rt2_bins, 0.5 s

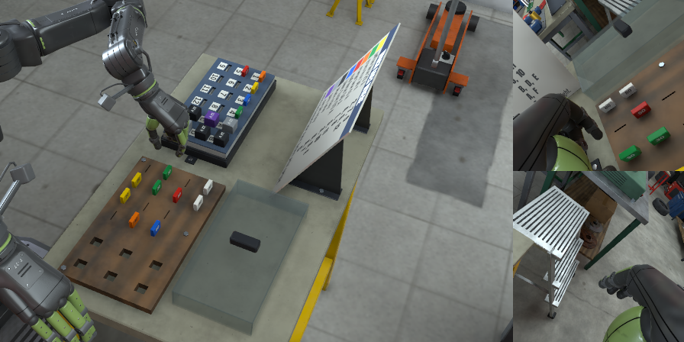R 598 -273 282, 0 0 -100, 100 0 0, 96, tips 15 -12 123, 21 106 124, 4 106 125, -13 107 122, -28 104 102. L 454 259 76, 0 0 -100, -100 -8 0, 20, tips 15 -22 124, 15 -71 125, 6 -43 74, -10 -41 65, -22 -40 58. Camera 1019 -614 1138, -26 63 -73, 89 45 7

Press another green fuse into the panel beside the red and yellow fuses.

0 128 128 128 128 128 128 0 128 128 128 128 128 128 128 128 128 128 128 128 128 128 128 131 118 109 128 128 128 202 128 128 128 128 128 128 128 128 128 128 129 129 128 128 129
